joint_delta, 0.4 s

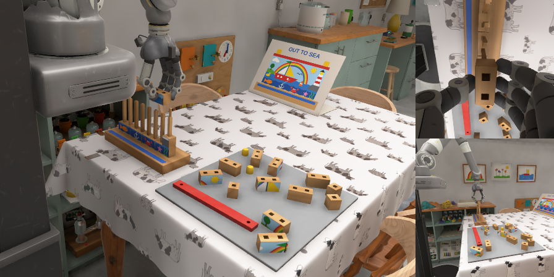R joints -36 33 -9 125 4 25 13, 453 196 235, 4 0 -100, 100 -1 4, 25, tips 0 -24 175, 30 24 178, 0 24 178, -30 25 178. Torso joints 936. Base. Camera -275 -646 612, 68 59 -43, 68 -73 8

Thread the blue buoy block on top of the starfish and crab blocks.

R510555515491525447513485t500512496i500494498m500492497r500494498 B500500500
